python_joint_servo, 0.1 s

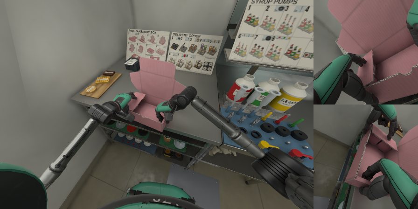R joints 44 24 -52 104 49 -78 -5, 434 20 44, -5 -11 -99, 47 88 -12, 11, tips 13 27 125, 23 52 124, 6 55 123, -10 43 53, -22 42 51. L joints -1 33 -10 127 11 -54 21, 488 208 70, 39 -3 -92, -91 15 -39, 96, tips 15 9 124, 24 -102 125, 6 -102 125, -10 -40 66, -21 -39 59. Torso joints 273. Base. Head 7 42. Camera 116 17 508, 68 9 -73, 12 -99 -1
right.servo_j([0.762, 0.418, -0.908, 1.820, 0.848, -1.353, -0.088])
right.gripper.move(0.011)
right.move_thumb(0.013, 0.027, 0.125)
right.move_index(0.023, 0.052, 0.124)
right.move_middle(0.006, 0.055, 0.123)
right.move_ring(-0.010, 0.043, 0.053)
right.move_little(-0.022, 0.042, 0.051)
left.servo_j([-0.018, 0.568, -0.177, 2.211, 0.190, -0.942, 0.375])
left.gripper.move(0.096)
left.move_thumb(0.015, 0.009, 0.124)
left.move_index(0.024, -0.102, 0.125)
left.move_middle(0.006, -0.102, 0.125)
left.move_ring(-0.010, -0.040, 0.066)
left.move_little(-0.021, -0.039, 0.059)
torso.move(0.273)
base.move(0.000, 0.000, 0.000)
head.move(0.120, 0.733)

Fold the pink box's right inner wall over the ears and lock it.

right.servo_j([0.745, 0.433, -0.891, 1.828, 0.865, -1.332, -0.092])
right.gripper.move(0.016)
right.move_thumb(0.014, 0.025, 0.124)
right.move_index(0.023, 0.054, 0.124)
right.move_middle(0.006, 0.057, 0.123)
left.servo_j([0.004, 0.569, -0.196, 2.174, 0.212, -0.994, 0.368])
left.gripper.move(0.081)
left.move_index(0.022, -0.082, 0.128)
left.move_middle(0.006, -0.085, 0.126)
